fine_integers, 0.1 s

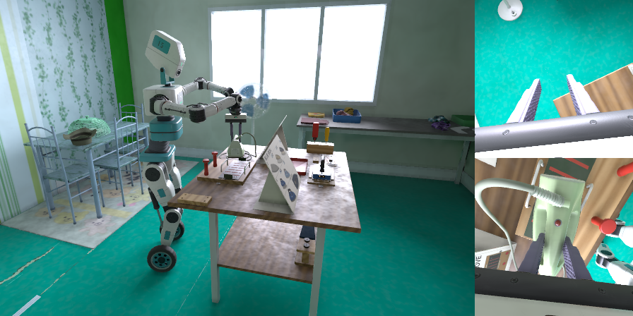R 511 -209 188, 0 0 -100, -100 5 0, 36. L 530 400 196, 24 37 -90, 82 -57 -1, 52. Base. Camera 479 -2008 679, 2 95 -32, 100 -2 0
51069,-20855,18770,-21569,22775,8,3552,53028,40019,19574,-25355,-13242,-5846,5177,0,0,0

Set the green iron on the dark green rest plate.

50862,-23314,18872,-20032,24152,-49,10,52973,40044,19602,-25352,-13246,-5857,5177,-1,10,0
